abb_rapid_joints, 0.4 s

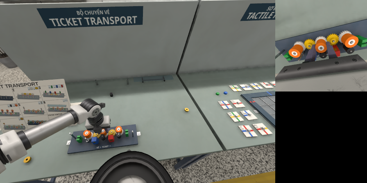R joints -92 102 107 136 93 70 -43, 532 152 876, 0 0 -100, 0 -100 0, 34. Torso joints 678. Base. Camera 249 -10 1471, 69 -9 -72, -12 -99 0
MoveAbsJ [-92.0,102.4,106.6,135.8,92.7,69.5,-42.8], vmax, fine, tool0;
g_MoveTo 33.8;
Set_torso [678.4];
Set_base [0.0,0.0,0.0];

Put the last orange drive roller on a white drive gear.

MoveAbsJ [-92.1,102.6,106.3,135.9,92.3,69.6,-42.7], vmax, fine, tool0;
g_MoveTo 48.8;
